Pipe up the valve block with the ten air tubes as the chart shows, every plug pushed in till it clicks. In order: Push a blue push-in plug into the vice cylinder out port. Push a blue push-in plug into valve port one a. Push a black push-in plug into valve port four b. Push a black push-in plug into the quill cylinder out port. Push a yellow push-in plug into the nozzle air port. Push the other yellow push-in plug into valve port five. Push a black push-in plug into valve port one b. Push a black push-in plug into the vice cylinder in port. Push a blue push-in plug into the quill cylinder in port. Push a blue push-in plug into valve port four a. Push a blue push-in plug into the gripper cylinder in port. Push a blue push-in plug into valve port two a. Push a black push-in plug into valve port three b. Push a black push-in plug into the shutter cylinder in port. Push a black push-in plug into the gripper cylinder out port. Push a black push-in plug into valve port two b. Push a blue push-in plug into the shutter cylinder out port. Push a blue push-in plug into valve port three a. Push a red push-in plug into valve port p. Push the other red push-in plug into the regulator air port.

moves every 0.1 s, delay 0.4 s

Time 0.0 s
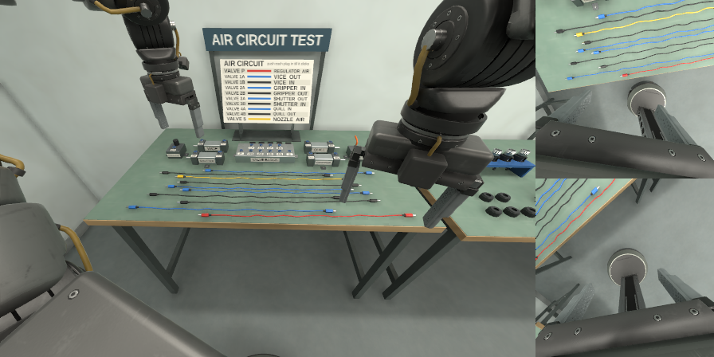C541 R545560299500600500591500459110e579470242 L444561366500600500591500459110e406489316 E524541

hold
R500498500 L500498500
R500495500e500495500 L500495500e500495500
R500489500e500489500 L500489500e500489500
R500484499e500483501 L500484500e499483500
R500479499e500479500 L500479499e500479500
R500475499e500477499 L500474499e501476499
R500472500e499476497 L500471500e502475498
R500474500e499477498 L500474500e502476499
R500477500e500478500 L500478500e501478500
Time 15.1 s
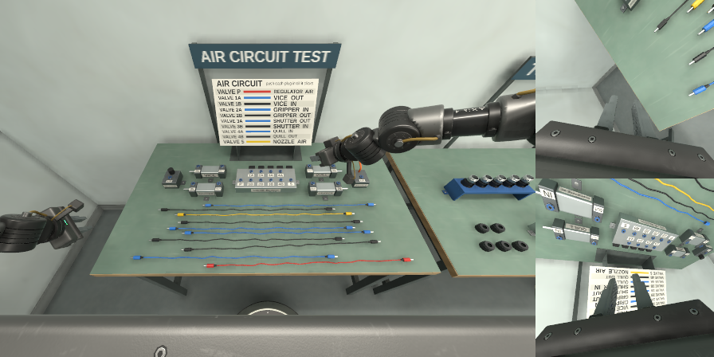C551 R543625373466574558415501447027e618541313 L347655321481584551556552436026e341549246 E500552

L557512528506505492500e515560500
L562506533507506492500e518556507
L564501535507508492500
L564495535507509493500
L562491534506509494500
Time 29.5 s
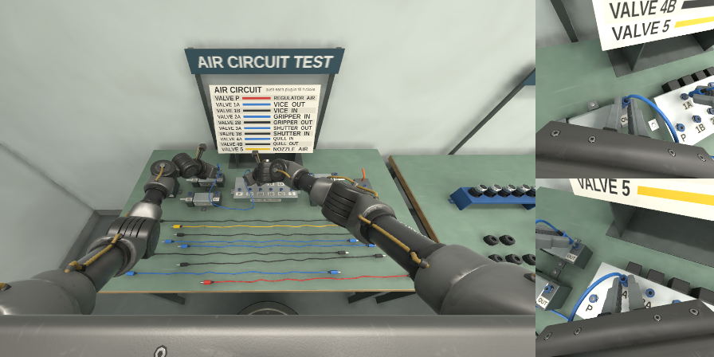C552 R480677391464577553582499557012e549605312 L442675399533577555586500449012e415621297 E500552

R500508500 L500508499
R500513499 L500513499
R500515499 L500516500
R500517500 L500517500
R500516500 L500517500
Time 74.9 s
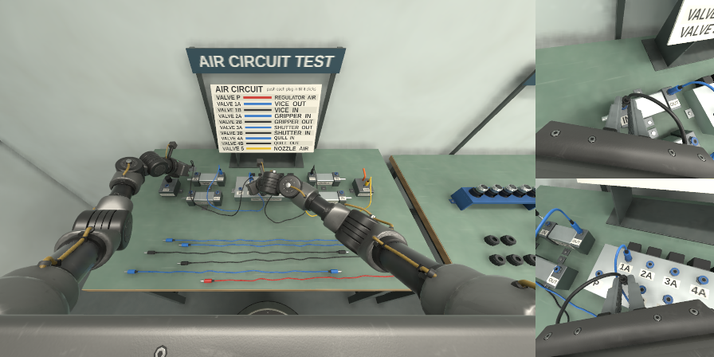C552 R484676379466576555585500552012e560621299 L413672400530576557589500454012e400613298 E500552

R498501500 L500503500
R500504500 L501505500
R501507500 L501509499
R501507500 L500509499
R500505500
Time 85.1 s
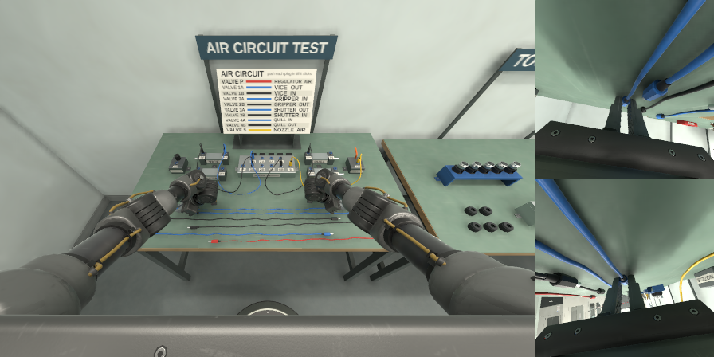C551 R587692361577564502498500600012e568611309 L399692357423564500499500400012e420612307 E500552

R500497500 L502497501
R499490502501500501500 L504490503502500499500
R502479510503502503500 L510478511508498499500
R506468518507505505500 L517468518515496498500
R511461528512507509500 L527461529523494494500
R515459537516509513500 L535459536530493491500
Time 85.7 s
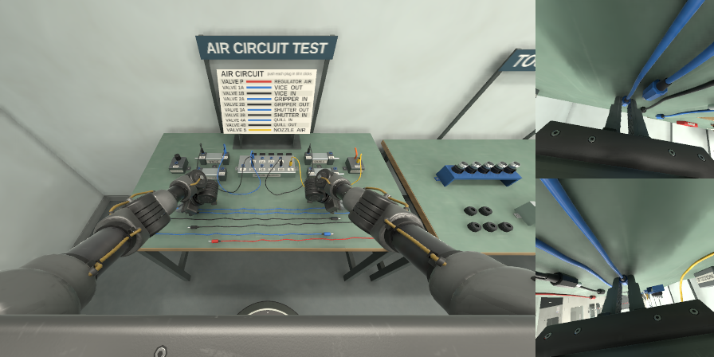C551 R587692361577564502497499600012e569611309 L400692358423564501499500400012e420613307 E500552

R516460541518510516500 L544459540534494487500
R515463539519511518500 L550462538535496484500
R511466535520511521500 L557465534534498480500
R507469532521511523500 L562469529531500477500
R503474528520511524500 L567473523527502473500
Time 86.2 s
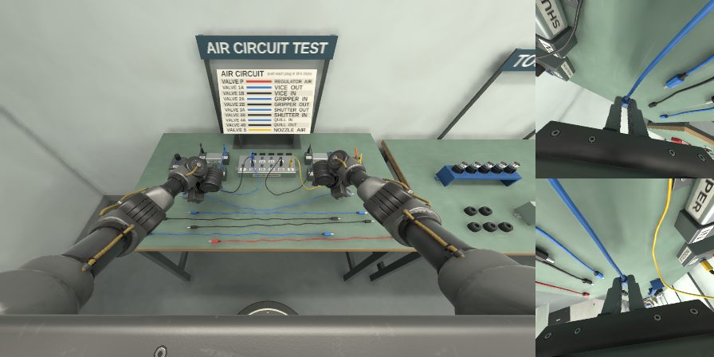C551 R591677372568573507507484598012e579606311 L411677369428568516507530405012e417612306 E500552

R499478524519511525500 L572478518524504471500
R495483519518510526500 L575483513519505469500
R493486514516509527500 L576487510514506468500
R490490510515509528500 L578491506508507467500e506495506
R487492508513510529500 L578493503503506467500e514501503
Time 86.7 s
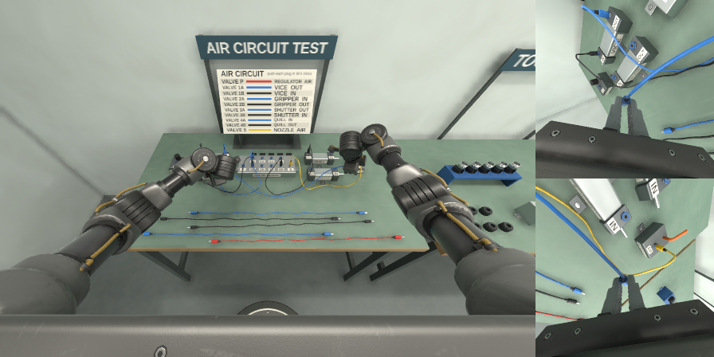C551 R596660389541588524536460584012e594600311 L439660385452571552530569434012e414610307 E500552

R486494506511510529500 L578495501497505466500e525508500
R485494504509510529500 L577496501492504467500e534511498
R485496503507510528500 L574498501488502469500e544508500
R485496502505509526500e500511490 L569498501484500472500e548501502
R488497501503507520500 L552499500485499479500
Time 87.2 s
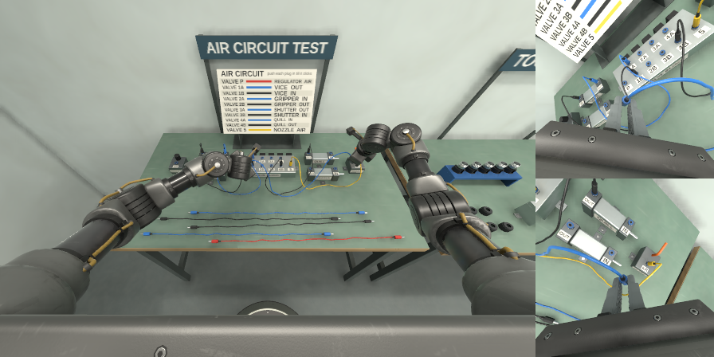C551 R591653397501589546572468562012e602607302 L481653389502572569564552444012e420608310 E500552

R492497501502504514500 L535499500489500486500
R495499500501502507500 L516500500494500492500
L505500500
hold
hold
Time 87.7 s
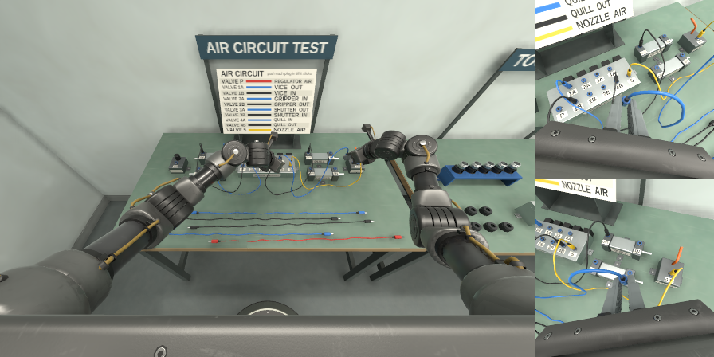C552 R585650398474579556587495548012e602611298 L512652390535576554578509437012e437609310 E500552

hold
hold
B507500500
B520500500
L499501502 B534500500
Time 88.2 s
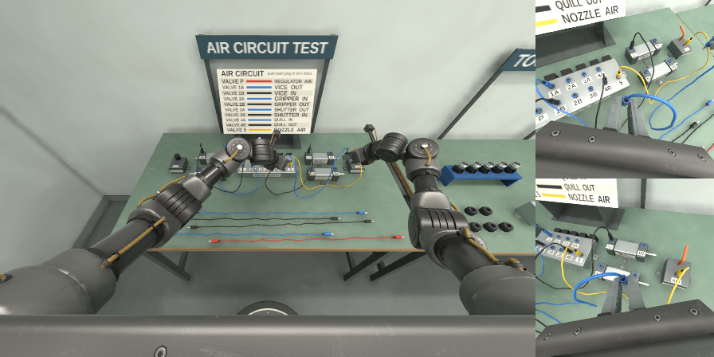C552 R584650398470576557588500547012e602612298 L516652390541576550578500437012e441608311 E500552

B545500500
B552500500
B553500500
B549500500
B541500500
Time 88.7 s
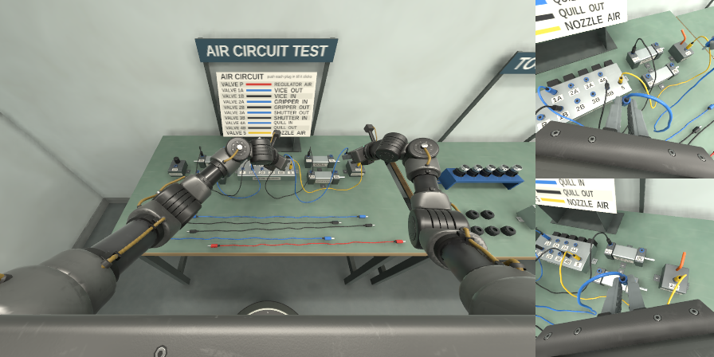C551 R584649399470576558588499547012e602612300 L516651391540576551578500437012e441609313 E500552

B530500500
B514500500
hold
hold
hold
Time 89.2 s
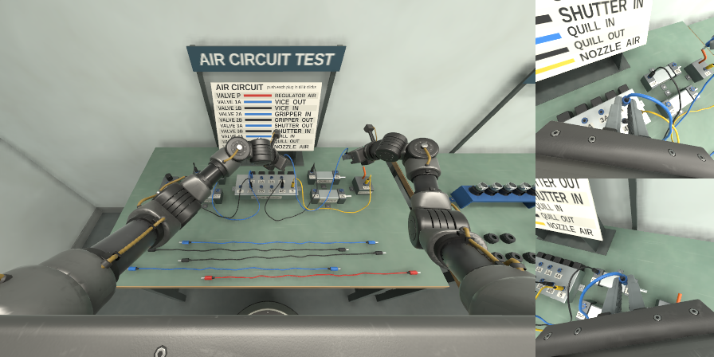C552 R583651397470577557588500547012e602612297 L516652390540577550578500437012e441608310 E500552

hold
hold
hold
hold
hold
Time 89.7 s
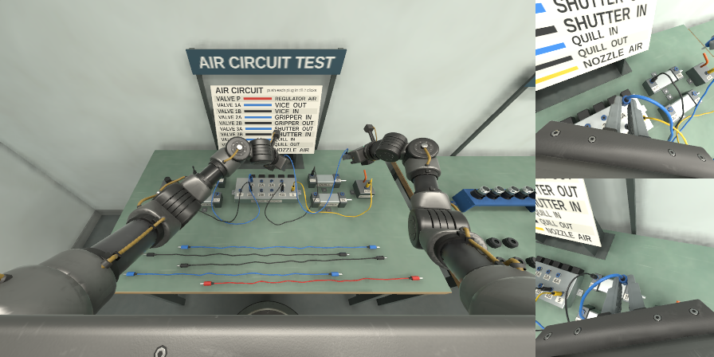C551 R584650398470576557588500547012e602612299 L516651390540576550578500437012e441609312 E500552

hold
hold
R500511501 L500511501
R500523501 L500524501
R499538500 L500538500
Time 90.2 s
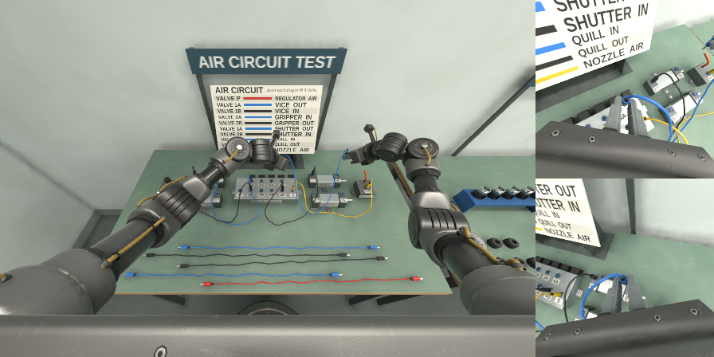C552 R584650398470577557588500547012e602612298 L516652390540576550578500437012e441608311 E500552

R500545499 L500545499
R500543498 L499542499
R501532499 L499532500
R500517500 L500517500
hold
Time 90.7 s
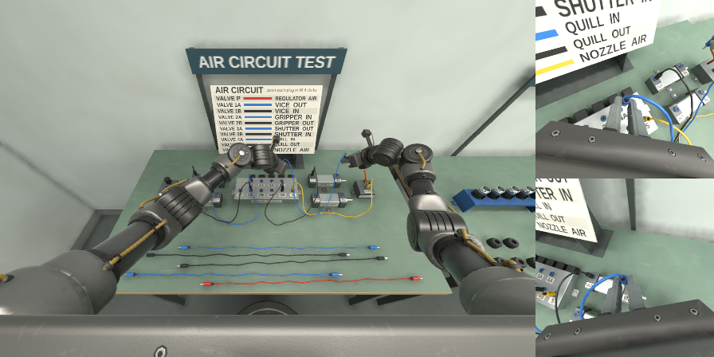C552 R583661398470577557588500547012e600615296 L516663390541577550578500437012e443611309 E500552

R500500499 L499500499
R500500499
hold
L500500500
L500501500
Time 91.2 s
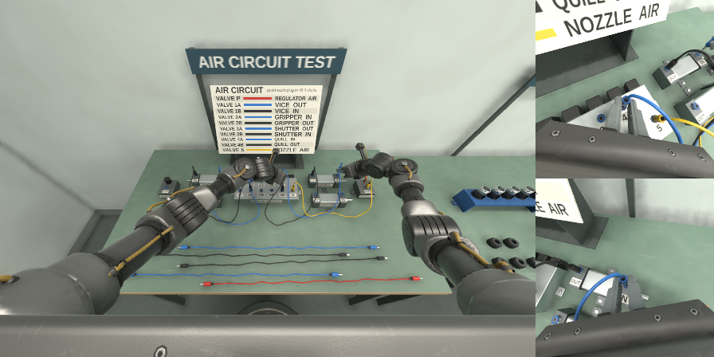C552 R583672398470577557588500547012e599616295 L516674390541576550578500437012e445612307 E500552

R499504499 L501504499
R499508499 L501508498
R499512499 L501511498
R500512500 L500512499
R500508500 L500508500
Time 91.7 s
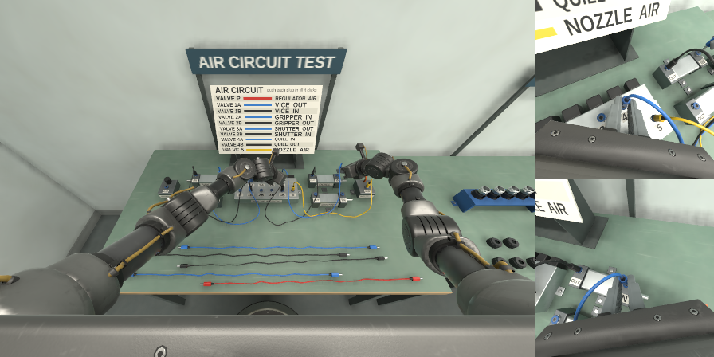C552 R584672398470577557588500547012e599616295 L516674390540576550578500437012e445612307 E500552

hold
hold
hold
R500508500 L500508500
R500513500 L500513500
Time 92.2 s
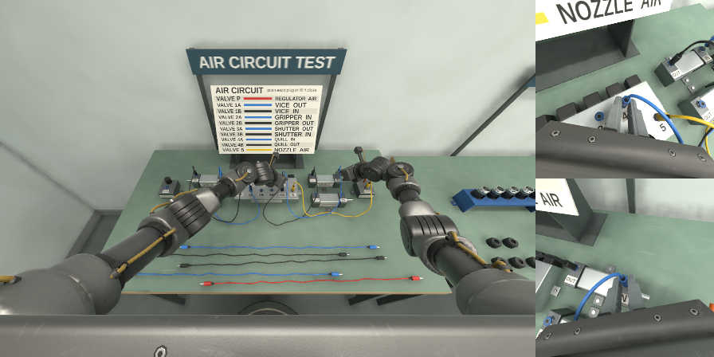C551 R584676398470576558588499547012e598616296 L516678390541576551578500437012e447613307 E500552

R500516500 L500515500
R500517500 L500517500
R500517500 L500517501
hold
L500513500
hold
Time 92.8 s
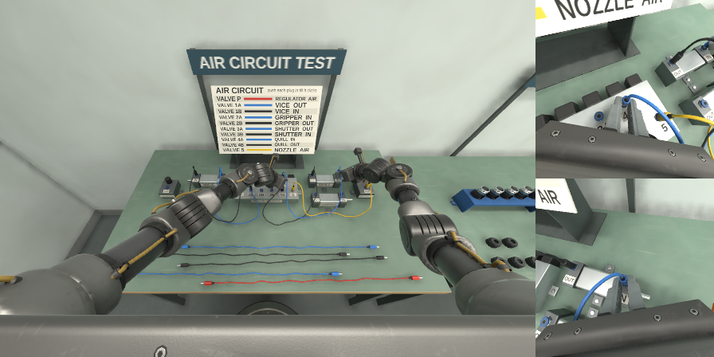C551 R584678399470575559588499547012e598616298 L517680391541575552578500437012e449613308 E500552

hold
R500507500 L500507500
R500502500497500499510 L500503500497500502510
R500501500 L500501500
hold
R499498499
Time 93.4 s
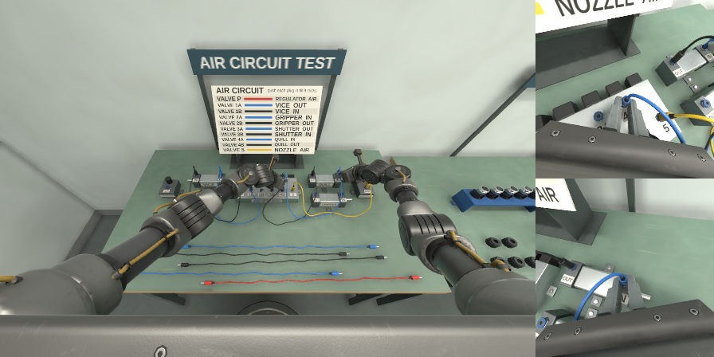C551 R584679399470575559589499546012e598616298 L517680391541575552578500437012e449613307 E500552

R500496497 L499496498
R503487492 L495488494
R508475486 L490476488
R513458476 L483459479500500499500e457513492
R515446470 L479447472e456510492
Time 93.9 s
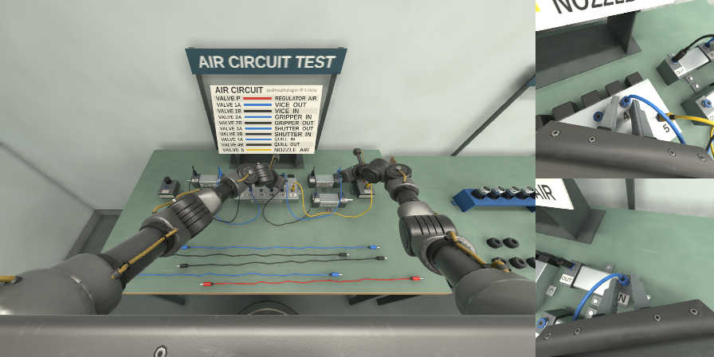C551 R583679398470577557589499547022e598616296 L516681390540577550578500437022e449613306 E500552

R514448472 L479448475e468506494
R510461481 L486461483
R506480491 L493479493
R502494499
L500501501500500501500
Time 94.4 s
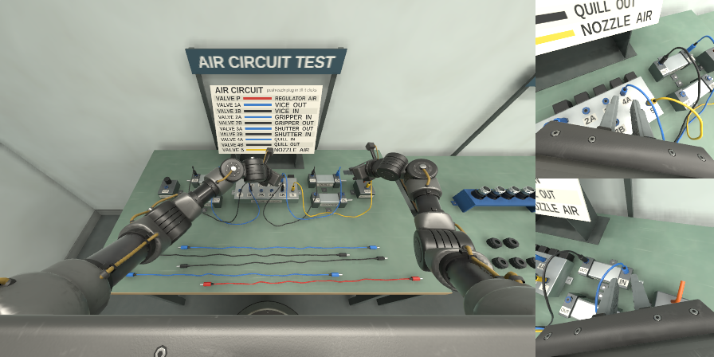C551 R589659387471576558589499546022e607620286 L509660380541576550578500438022e431618303 E500552

hold
hold
hold
hold
R500500500
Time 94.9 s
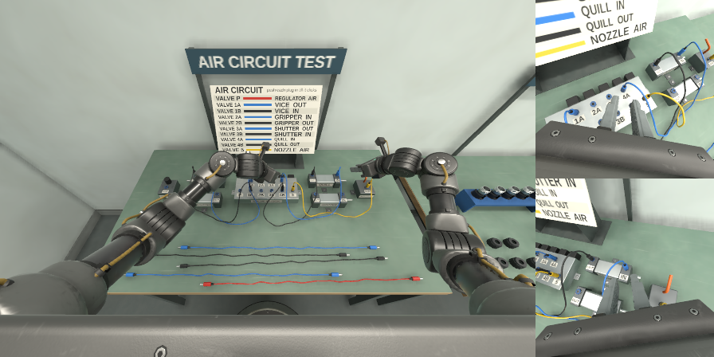C552 R590654384471577557589499546022e608618285 L507655378540576550578500437022e429618302 E500552

hold
hold
hold
R500499500 B496500500
B484500500
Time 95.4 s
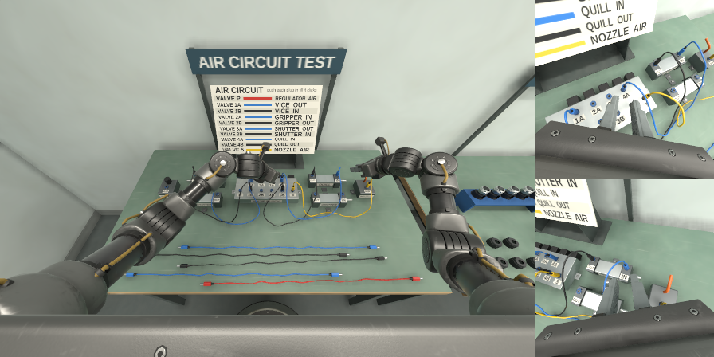C552 R590653384470577557589499547022e609618286 L507655378540576550578500437022e429618302 E500552

B472500500
B468500500
B475500500
hold
hold
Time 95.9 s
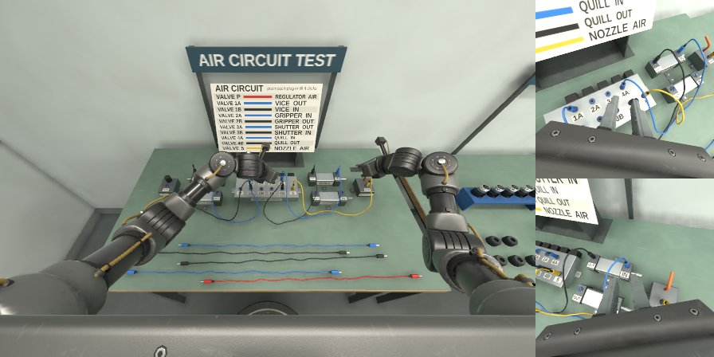C552 R590654383470577556589500547022e609618285 L507656377540577550578500437022e429618302 E500552

hold
hold
hold
hold
hold
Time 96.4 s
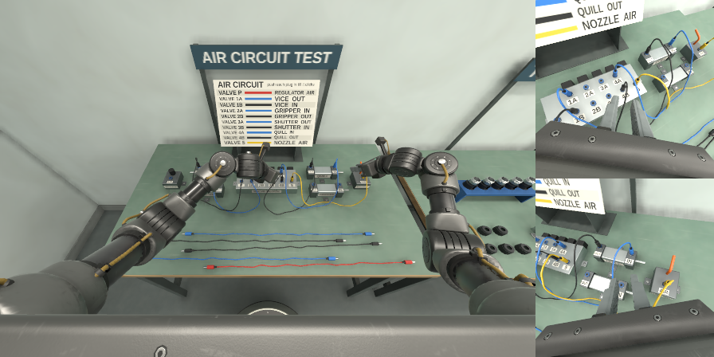C551 R591653384471577557589499546022e609618286 L507655378540576551578501437022e429618303 E500552

hold
hold
hold
hold
hold
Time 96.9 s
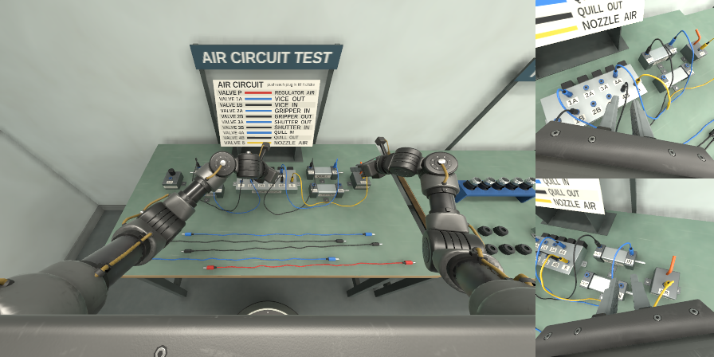C551 R591653385471576557589499547022e609618287 L507655378540576551578501437022e429618304 E500552

Re494503501
Re488506502
R500501501500500500506e487507502 L499501501500500500508
R501501496502498496500e496506495 L494500498502503502500
R502501490504496491500e503508486 L487499493505506504500
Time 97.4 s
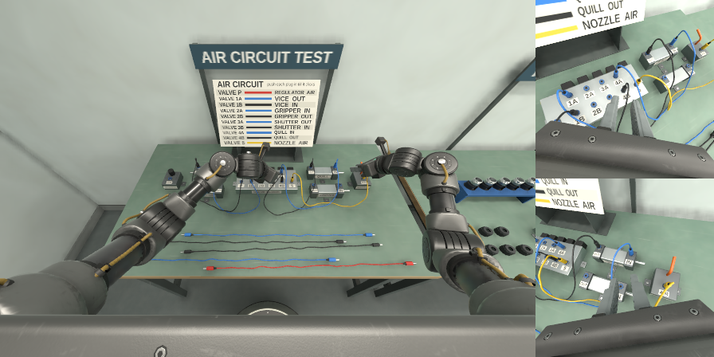C551 R591653384471577557589499547022e609618287 L507655378540576551578500437022e429618303 E500552

R504504480506493482500 L475499486509512508500
R505507472508489474500 L463502480513517513500
R505511466507485468500 L452507476516521518500
R506515463504483465500 L447514472516523522500
R506520462500482464500 L445521469515522526500
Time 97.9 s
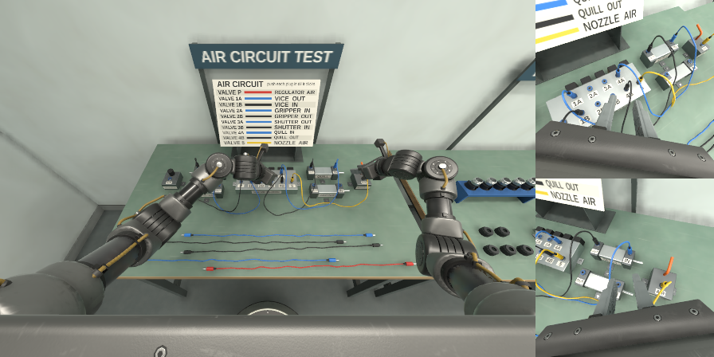C552 R591654381475577559586490550028e606621284 L503655376540576552574506433030e426618302 E500552

R506523462496482465500 L445525468514521529500
R506526462492481466500e517498475 L446529467512518532500
R505528463490481467500e518493482 L446531466510516535500
R504528465488481468500 L447531466507514537500
R504527465486482468500 L447531465504512538500
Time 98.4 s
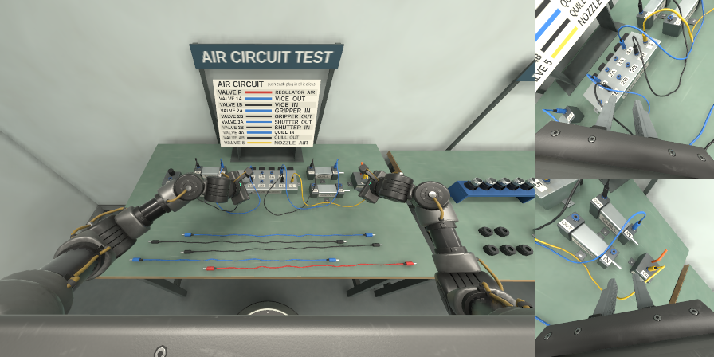C551 R595661364503579561550446568028e613627265 L479661363532575558536547419030e400618293 E500552

R504525466485483469500 L450528466500509539500
R504525466484484470500 L451526466497507540500
R503522467484486471500 L454521467493505540500
R502518468485488473500 L458516469490503539500
R500514470486490475500 L463512468487502537500
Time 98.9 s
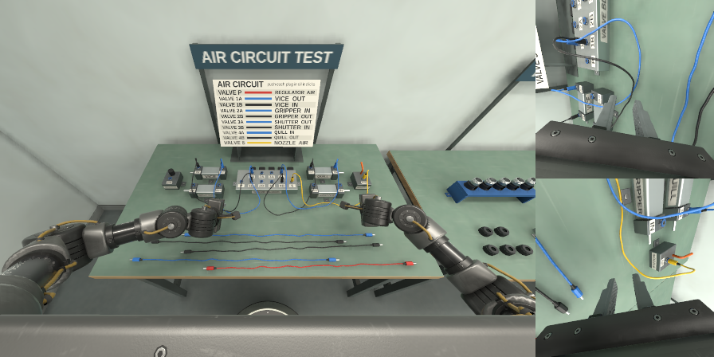C551 R597675346532580550492449586028e623622259 L451676345500578563478562424030e382612286 E500552

R500511472487492477500 L466508471486501534500
R499508479490495482500 L475504478488500526500e514519485
R499505487493497488500 L484502486492499518500e510509495
R500502494496499494500 L493501494496499510500e506504500
R500501498 Le503502501
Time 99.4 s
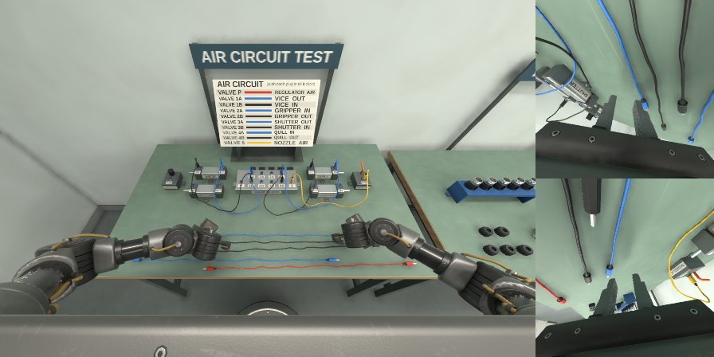C551 R598684330559570541456486588028e623620265 L429685329454571553442521421030e385618281 E500552

hold
hold
hold
hold
hold
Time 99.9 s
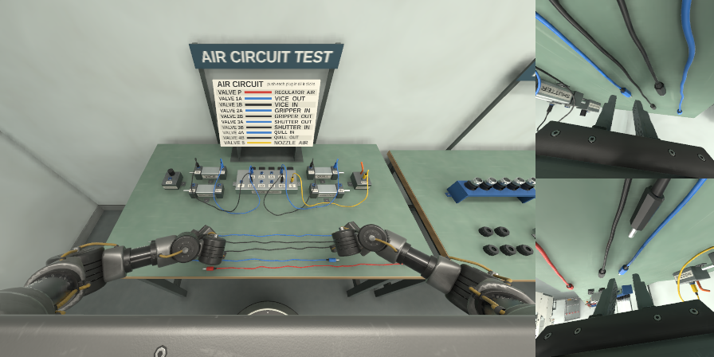C552 R598685325567564537451501587028e618624265 L423686324438564546440500420030e389623277 E500552

R501501500
R501501500 L500500500
hold
hold
R510505506500499500500
R519510511
